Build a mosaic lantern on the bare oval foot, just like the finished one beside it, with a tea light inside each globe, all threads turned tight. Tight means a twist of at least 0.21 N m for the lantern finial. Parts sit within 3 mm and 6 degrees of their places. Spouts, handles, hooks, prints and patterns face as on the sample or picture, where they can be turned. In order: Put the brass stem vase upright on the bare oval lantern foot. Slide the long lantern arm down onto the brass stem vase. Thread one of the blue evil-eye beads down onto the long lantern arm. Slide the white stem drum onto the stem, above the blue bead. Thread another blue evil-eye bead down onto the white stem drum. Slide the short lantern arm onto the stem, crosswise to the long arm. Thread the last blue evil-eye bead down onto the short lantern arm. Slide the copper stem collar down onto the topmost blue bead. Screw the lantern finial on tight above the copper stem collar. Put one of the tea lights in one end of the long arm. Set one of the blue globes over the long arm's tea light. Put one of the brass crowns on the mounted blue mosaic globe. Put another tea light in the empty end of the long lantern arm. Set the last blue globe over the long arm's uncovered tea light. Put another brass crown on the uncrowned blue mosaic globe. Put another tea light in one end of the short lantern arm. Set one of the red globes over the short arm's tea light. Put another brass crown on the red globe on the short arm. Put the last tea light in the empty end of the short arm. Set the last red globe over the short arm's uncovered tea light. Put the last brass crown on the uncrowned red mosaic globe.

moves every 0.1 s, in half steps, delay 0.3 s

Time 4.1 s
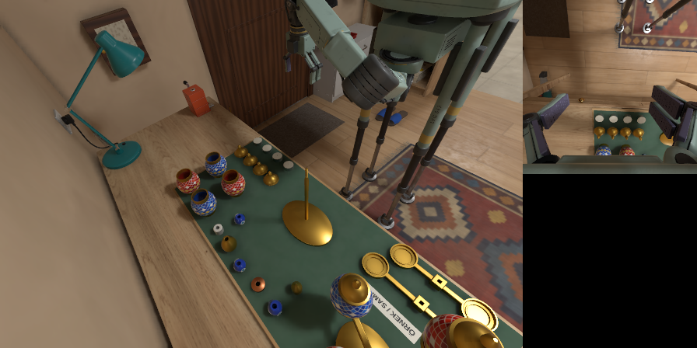C548 R523609461500600500564500423120e554576382

hold
R500496500
R500482500e500482500
R500466500e500464500
R500452500e500452500
R500446500e500450502
R500444500e500450502
R500452500e500454500
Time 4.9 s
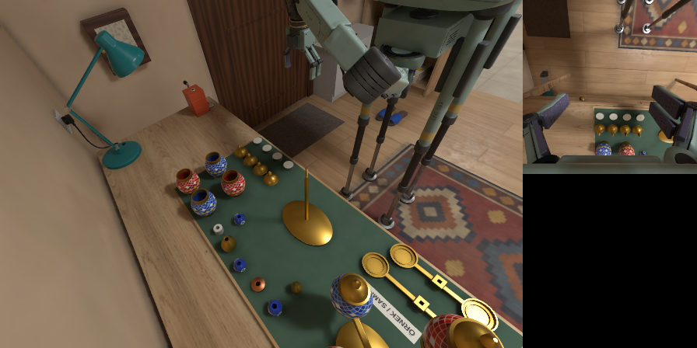C548 R523605461500600500564500423120e554573382

R500458500e500456500
R500458500e500456500
R500464500e500460498
R500476500e500470498
hold
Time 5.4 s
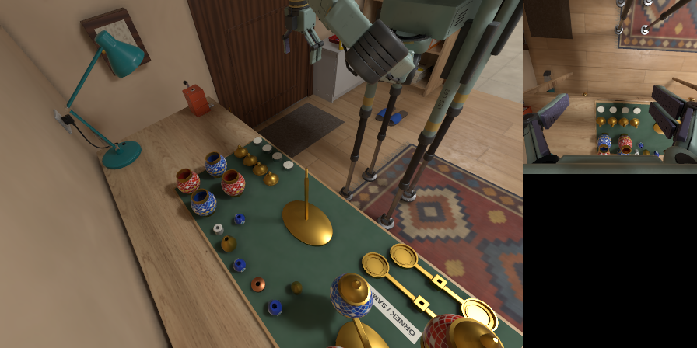C548 R523591461500600500564500423120e554560382

R500500500
hold
hold
hold
B504501500
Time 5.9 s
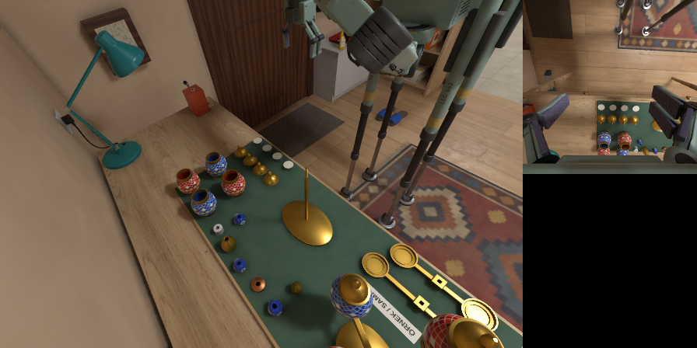C548 R523586461500600500564500423120e554554382

B516505500
B531511500
B544516500
B549517500
B545516500
B533512500
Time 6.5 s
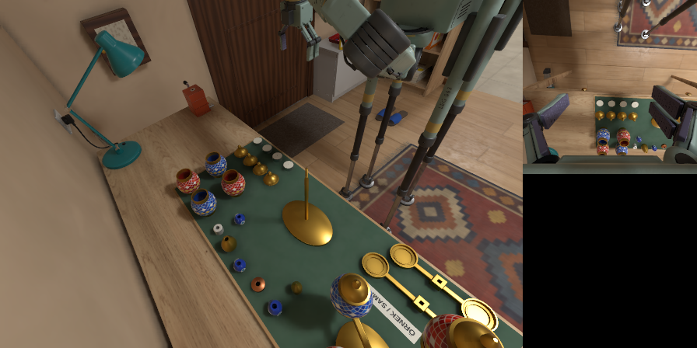C548 R518586454500600500564500423120e551554376

B518506500
hold
hold
hold
hold
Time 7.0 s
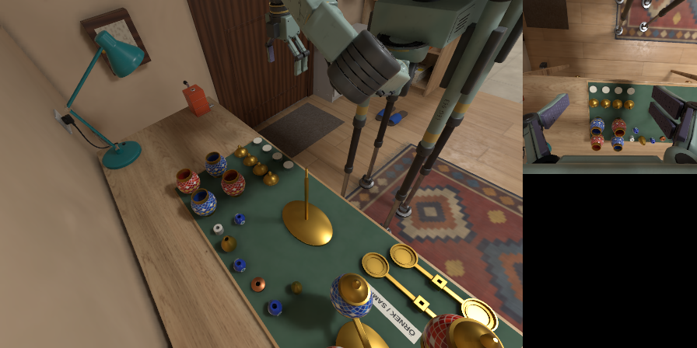C548 R508586437500600500564500423120e540554358

hold
hold
R492502483498496502460
R481508464496490504460
R470520441495484506460
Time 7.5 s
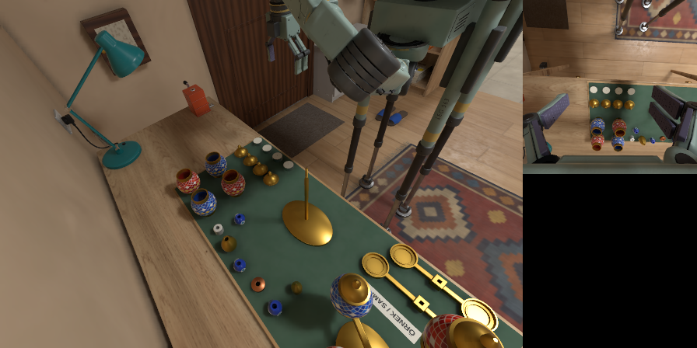C548 R509586438500600500564500423120e540554359

R463530426493480509500
R458538414489478511500
R454540409489478509500
R454542409489476509460
R454544409487476509460
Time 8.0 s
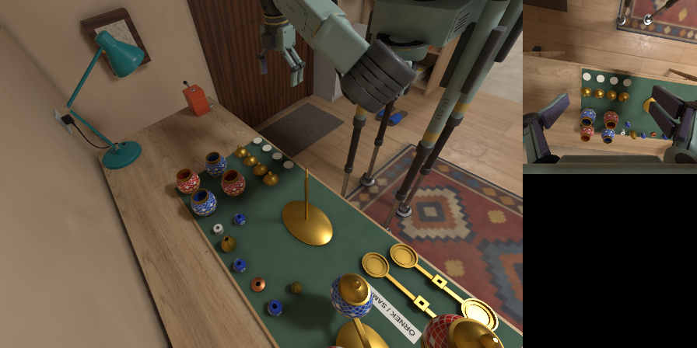C548 R502591425495600496573500431118e545557353

R454544409487476509460
R454542409487476509500
R453544407487476509500
R452544409485476507500
R454546409485476507500
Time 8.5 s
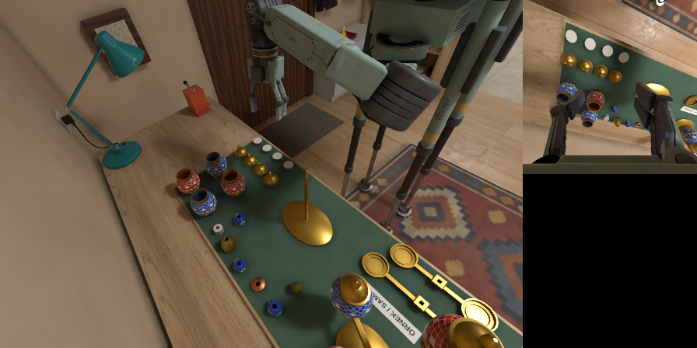C548 R491602402491598484586500448076e554564346

R454544411485476507500
R454544409487476507500
R454544411485478507500
R455546407485476505500
R454544411485476505500
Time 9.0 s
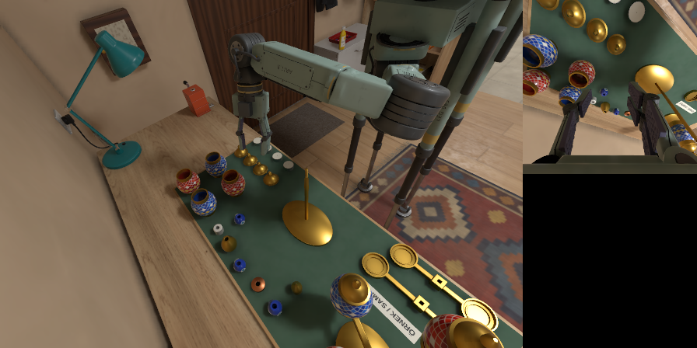C548 R479614378491595471595499468059e557567343

R454544411485476505500
R454546411486478503500
R454546411486478503500
R454546411484478502500
R456542413486478503500
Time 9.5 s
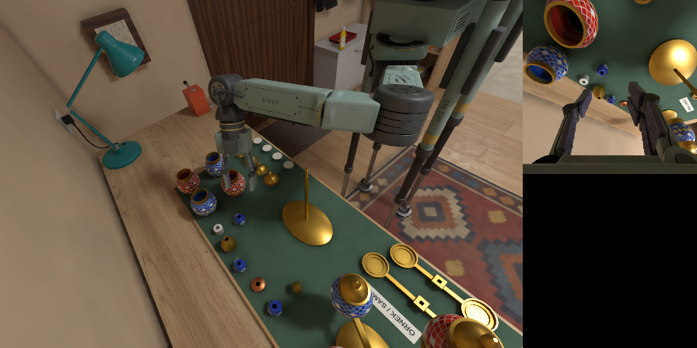C548 R468626354496591458599500489059e554571343

R459538424488480501500
R468530439490484501500
R478520462492490501500
R488508481494494501500
hold
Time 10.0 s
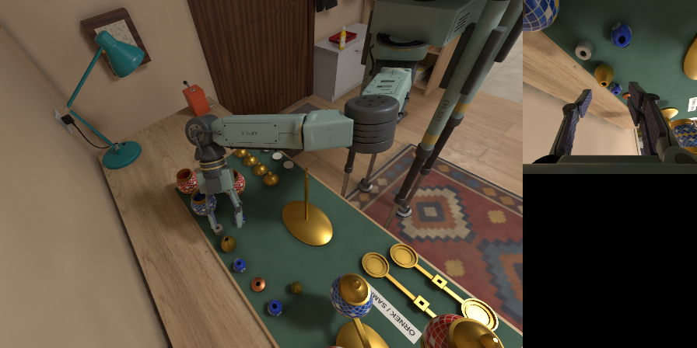C548 R457637332505585448600499508059e544577346

R498500500
hold
hold
Re500486504
Re499466510
Re496454516
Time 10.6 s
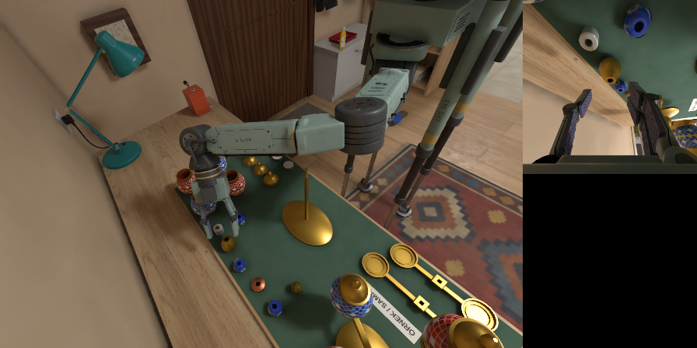C548 R455639329507584446599500512059e540579348

Re496460516
hold
hold
hold
R500514498502500500500
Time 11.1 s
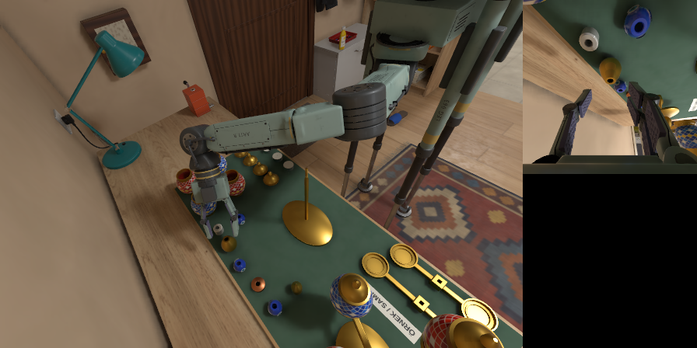C548 R455639329507584445599500512059e539571350

R502530496
R502542496
R500544500
R500544500
R500542500
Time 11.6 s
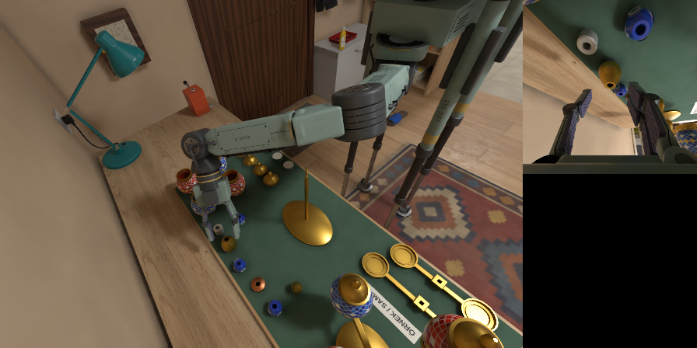C548 R455643328507584446599500512059e539572350

R500534500
R500524502
R500514500
R500506500
hold
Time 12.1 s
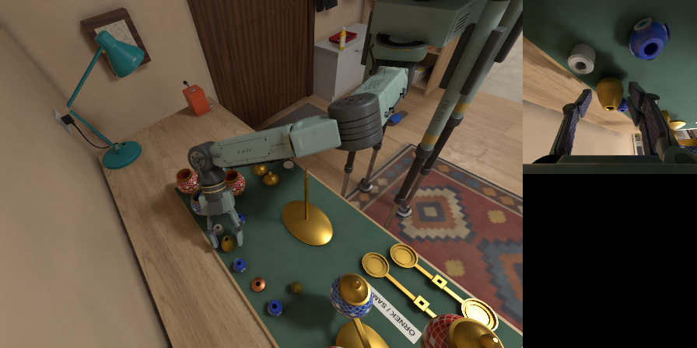C548 R455653328507584446599500512059e538578349

hold
R500500500500502500476
hold
hold
hold
hold
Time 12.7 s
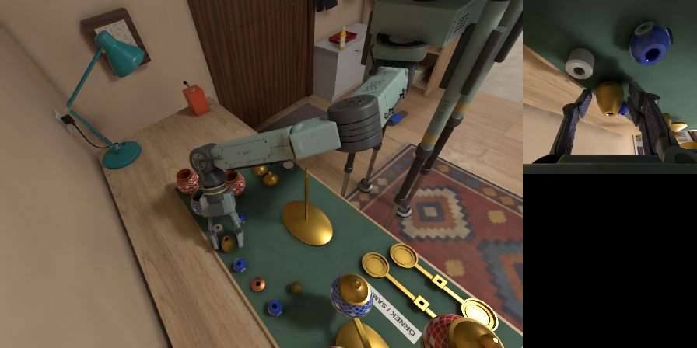C548 R455655328506584446599500511057e538579349

hold
hold
hold
R500490500
R500472500
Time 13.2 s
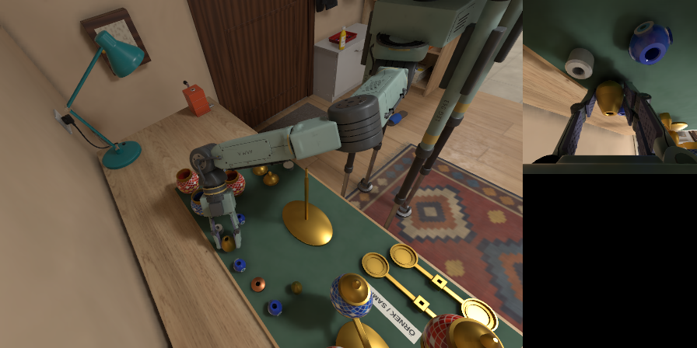C548 R455655328506584446599500511043e538579349

R508444503
R520422506
R533406509
R543404510500498500500e547454488
R551404511e554464485
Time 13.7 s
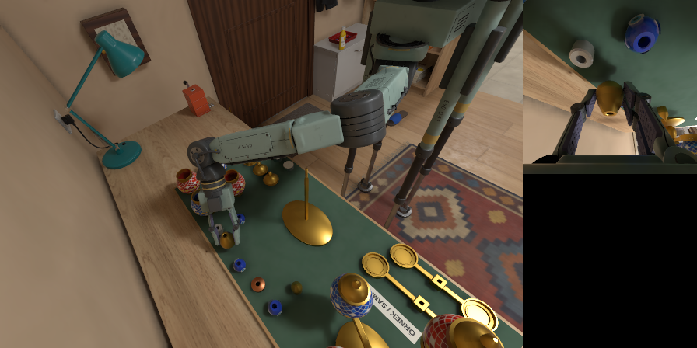C548 R456647329506584446599500511043e539576349

R553408511e553462489
R557408515e555458495
R561408518e555470491
R565412516e557476491
R567416514e558466498
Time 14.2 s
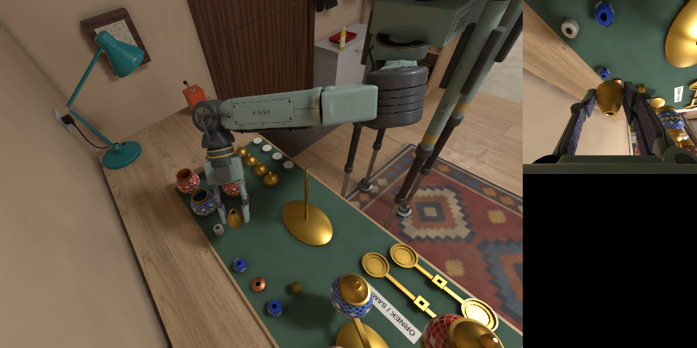C548 R468623332505584446599501511043e552563347

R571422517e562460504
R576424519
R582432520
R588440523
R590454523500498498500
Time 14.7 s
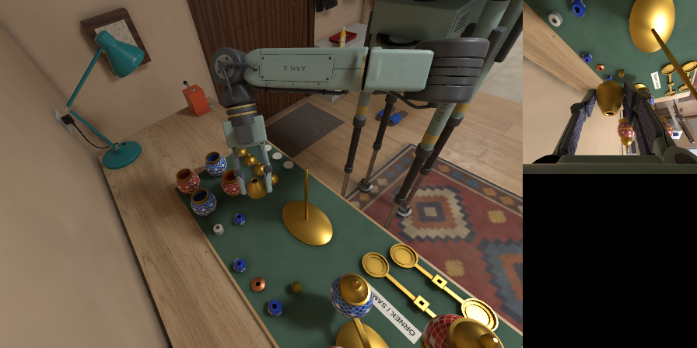C548 R486601336505584446599501511043e568554346

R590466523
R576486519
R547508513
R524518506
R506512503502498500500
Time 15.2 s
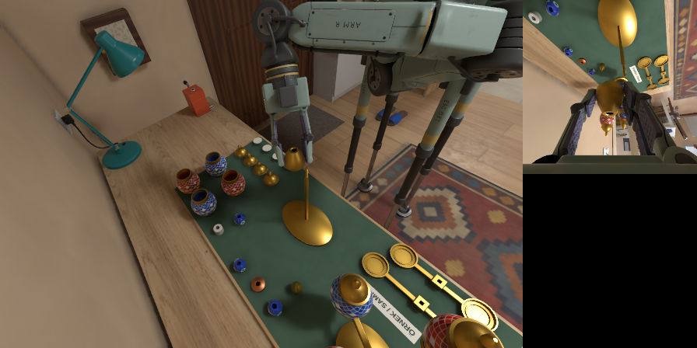C548 R506589342506584446599501511043e589547348

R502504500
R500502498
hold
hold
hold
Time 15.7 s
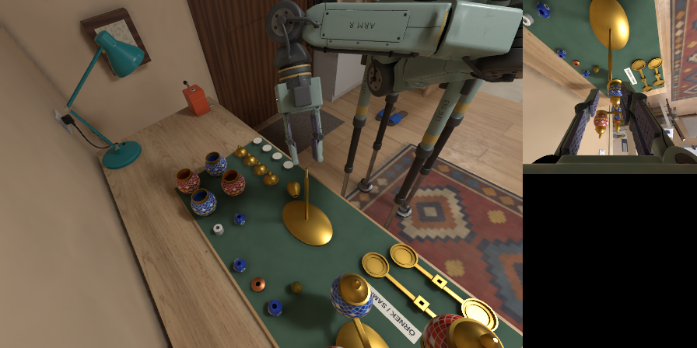C548 R513590343506584446599501512035e594548348

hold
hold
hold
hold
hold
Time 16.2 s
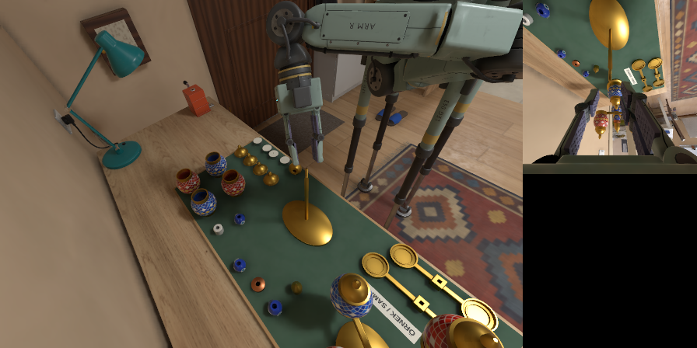C548 R513591343506584446599500512035e594548348

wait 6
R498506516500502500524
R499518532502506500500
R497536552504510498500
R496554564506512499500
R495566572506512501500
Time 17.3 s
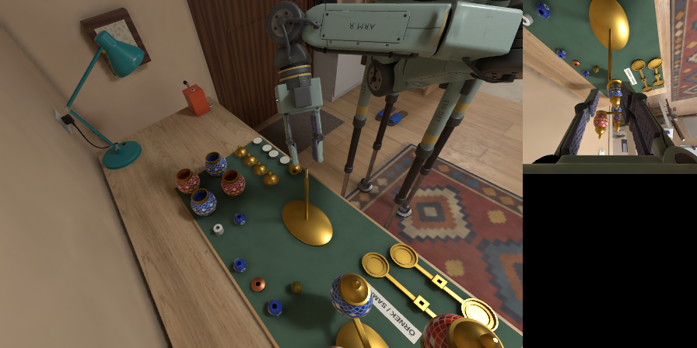C548 R513591343506584446599500512035e594548348

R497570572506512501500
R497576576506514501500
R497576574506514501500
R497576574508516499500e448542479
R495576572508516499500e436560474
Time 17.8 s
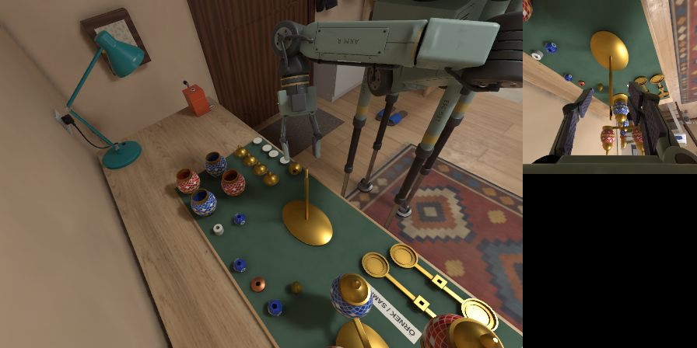C548 R512605360501586449600500502059e589550346

R495578572508514499500e431554481
R497576572506514501500e432534497
R497570570506514501500
R498566562506512499500
R498552546506510499500
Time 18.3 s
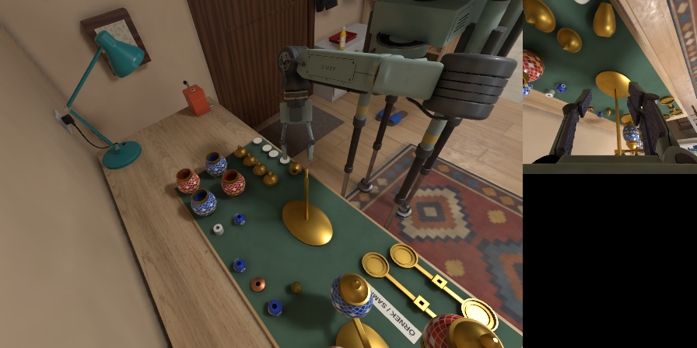C548 R511625379495589454599500489059e575560341

R499534532
R500514516
hold
R500500500
hold
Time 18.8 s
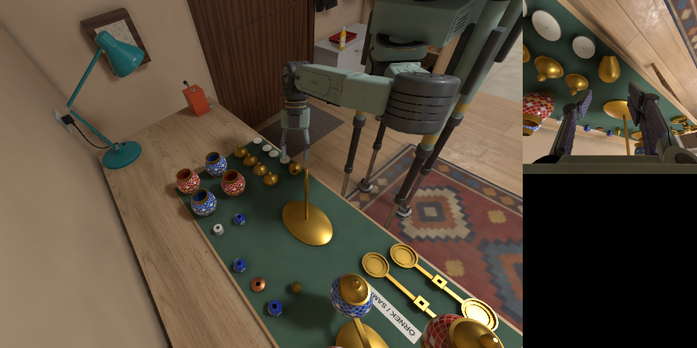C548 R510640393491590458598500480059e560565343

R500500500500502500500
R500504500496502502500
R500508500492502501500
R498512500490500501500
R500514500490500503500
R500522500
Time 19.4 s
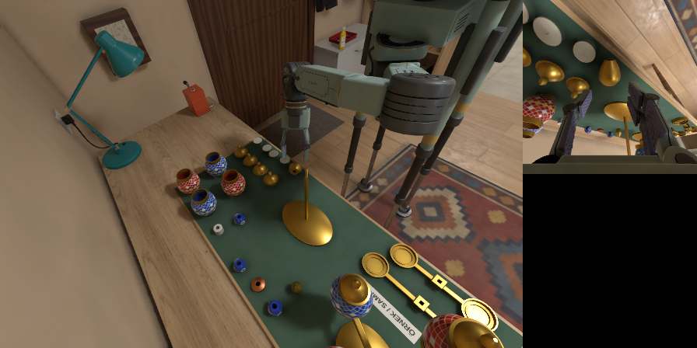C548 R510641394491590458598500479059e559566343

R500530502496502502500
R500534502
R500534500
R502532500
R502530500
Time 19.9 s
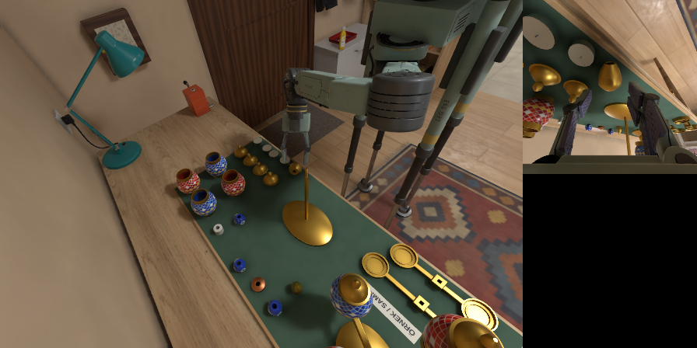C548 R510646394489587451598500478059e553566345

R500524502
R500516500
hold
R500502500
hold
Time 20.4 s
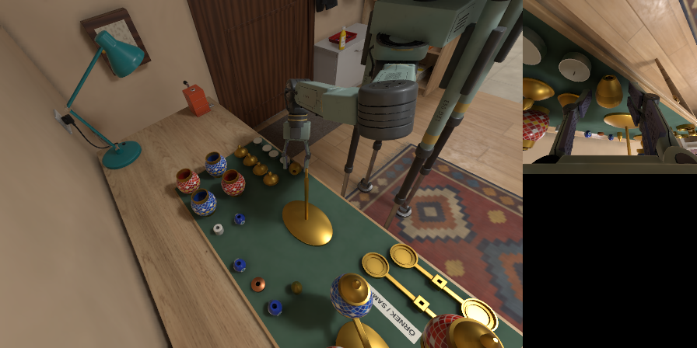C548 R510654394489586451597500478059e549570346

hold
R500500500500500500477
hold
hold
hold
hold
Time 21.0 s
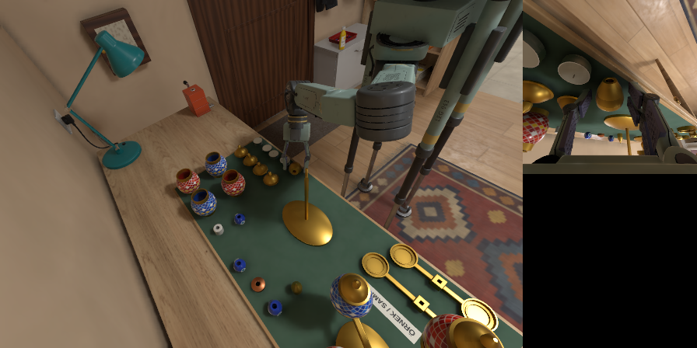C548 R510655394489587451597500478058e549570346

hold
hold
R500500500500500498494
R500490500502498498500
R498472498504498498500
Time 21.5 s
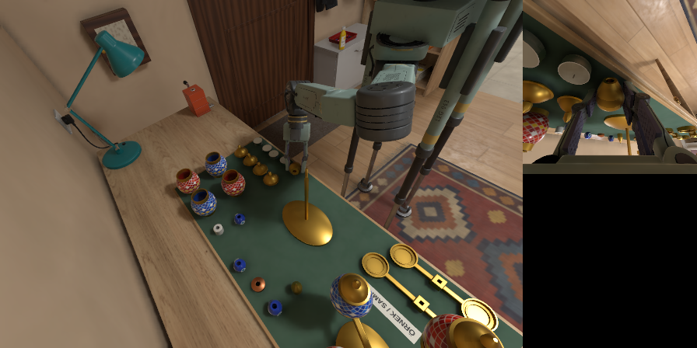C548 R510655394489586451597500478041e549570346

R495456493510496499500
R489446489520492496500
R485446485529490495500e577508469
R486448483533488495500
R486454483535488495500
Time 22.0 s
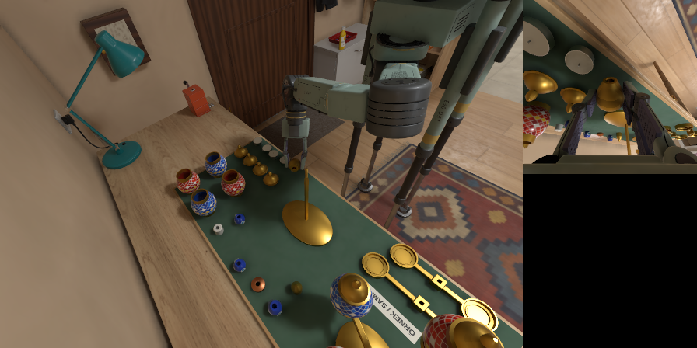C548 R509648394491589456598500480041e553568344

R482456482535488495500
R480460480534488497500
R478466478534488497500
R478470476534488497500
R475474471534488499500
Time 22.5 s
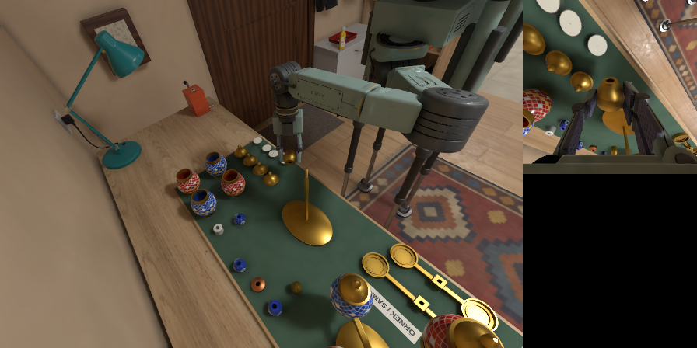C548 R505636389499599485600500490041e571572338

R473480471532488501500
R471482469534488501500
R471486469534490501500
R469488465534488501500
R467490463534488503500
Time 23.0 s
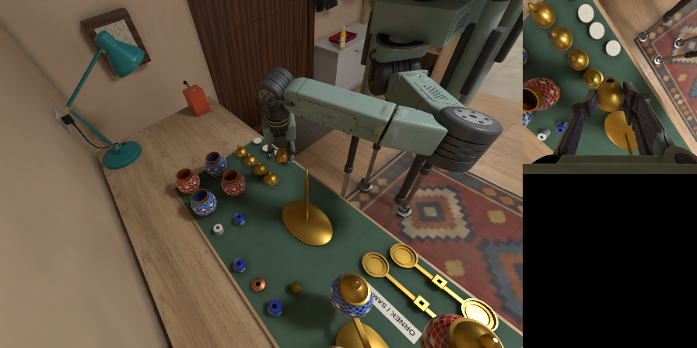C548 R499629382500599516600500502041e579582334

R465492463534488503500
R465498465534488503500
R467506467534488505500
R471514469533488507500
R471522469533486507500
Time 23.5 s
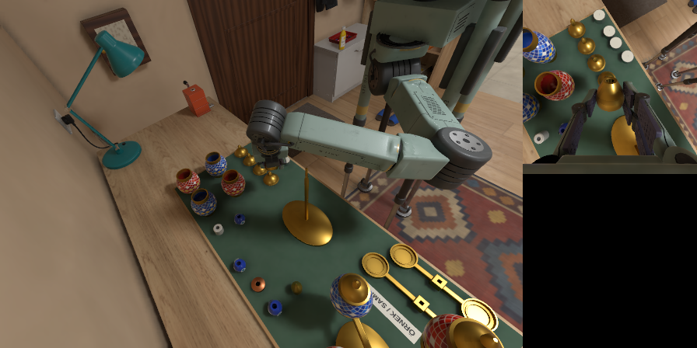C548 R490626373495589546599500512041e580593333

R473536471533486507500
R476552476533488507500
R482568480531490507500
R487580487527490507500
R493580493522492506500
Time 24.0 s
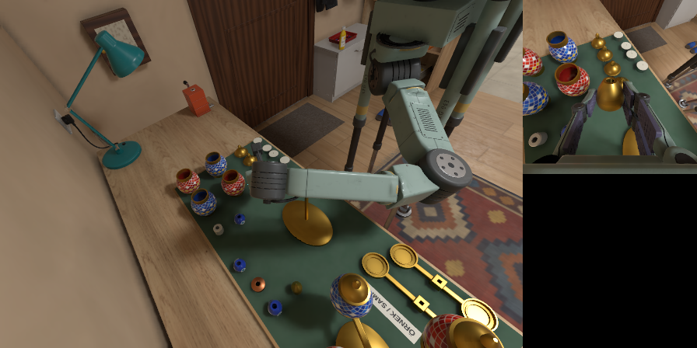C548 R483632365483570569597500523041e580608334

R496560498514494505500
R498536500508496503500
R500514500
hold
hold
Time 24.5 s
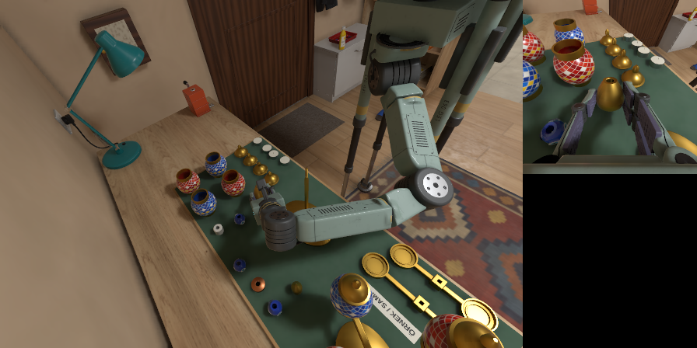C548 R480650363475554581595500530041e582627338

hold
R500504500
R500508500
R500512500
R500512500
